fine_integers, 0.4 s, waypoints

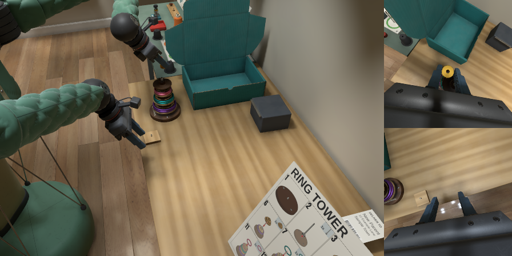R 661 -17 124, 46 16 -87, 33 -95 0, 48. L 657 303 201, 43 39 -81, 67 -74 0, 29. Base. Camera 963 -680 816, -15 72 -68, 98 18 -2
66071,-1701,12433,-29186,-4872,-7656,4840,65681,30291,20107,-26090,-10082,-8389,2895,0,0,0

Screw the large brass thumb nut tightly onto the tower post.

66028,-1681,12483,-29090,-4961,-7720,4840,67109,27588,19000,-25777,-10643,-8381,64,0,-3,2
